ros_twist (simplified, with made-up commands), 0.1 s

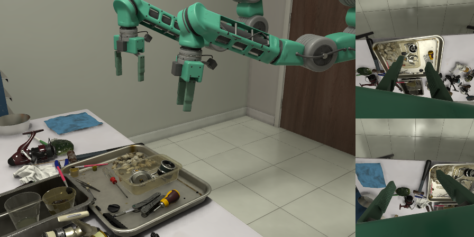R 482 -324 268, 2 -4 -100, -29 96 -4, 104. L 488 25 241, 13 -4 -99, 31 95 0, 53. Base. Camera 1043 807 568, -53 -77 -35, -82 57 -1

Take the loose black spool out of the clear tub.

right_twist: {linear: {x: 0.067, y: 0.075, z: -0.096}, angular: {x: -0.08, y: -0.03, z: 0.55}}
right_gripper: {position: 0.104}
left_twist: {linear: {x: 0.026, y: -0.001, z: -0.114}, angular: {x: -0.07, y: -0.27, z: -0.61}}
left_gripper: {position: 0.053}
cmd_vel: {linear: {x: 0.000, y: 0.000}, angular: {z: 0.00}}
